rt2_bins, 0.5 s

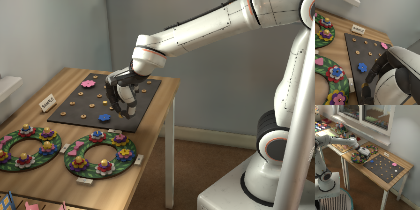R 499 198 71, 2 0 -100, 100 -8 2, 1, tips 24 49 155, 26 79 157, 9 62 91, -14 58 81, -31 59 73. Base. Camera -297 754 683, 64 -57 -52, -67 -74 -2

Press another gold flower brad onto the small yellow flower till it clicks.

0 60 174 124 129 127 107 255 128 128 128 127 128 129 128 129 128 128 129 127 128 128 127 128 128 128
